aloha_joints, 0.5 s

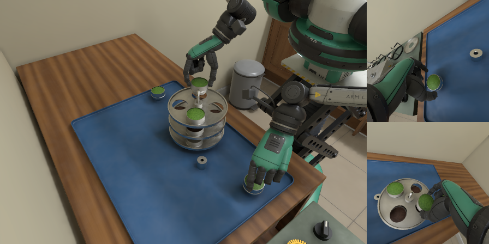R joints 121 36 -107 118 66 -82 120, 500 -56 994, 11 21 -97, 87 -50 -1, 30, tips 15 16 125, 15 78 125, 7 45 62, -10 43 56, -22 42 51. L joints 118 57 -123 122 52 -76 103, 495 234 886, -1 1 -100, -86 -50 0, 42, tips 15 -7 124, 15 -86 126, 6 -44 74, -10 -40 66, -22 -39 60. Torso joints 228. Camera 814 461 1410, -32 -64 -69, -89 45 -1
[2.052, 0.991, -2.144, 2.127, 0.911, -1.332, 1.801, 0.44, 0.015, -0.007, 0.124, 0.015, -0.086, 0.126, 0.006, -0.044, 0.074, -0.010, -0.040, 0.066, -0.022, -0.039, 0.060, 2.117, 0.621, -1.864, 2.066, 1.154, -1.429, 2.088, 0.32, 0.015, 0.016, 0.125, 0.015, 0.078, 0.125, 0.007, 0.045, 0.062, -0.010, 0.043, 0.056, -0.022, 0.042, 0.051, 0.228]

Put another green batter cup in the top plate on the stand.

[2.013, 0.981, -2.154, 2.114, 0.872, -1.312, 1.826, 0.41, 0.015, -0.009, 0.124, 0.015, -0.084, 0.126, 0.006, -0.044, 0.074, -0.010, -0.040, 0.066, -0.021, -0.040, 0.059, 2.068, 0.615, -1.894, 2.077, 1.089, -1.411, 2.129, 0.16, 0.016, 0.035, 0.122, 0.017, 0.059, 0.122, 0.007, 0.045, 0.062, -0.010, 0.043, 0.056, -0.022, 0.042, 0.051, 0.228]
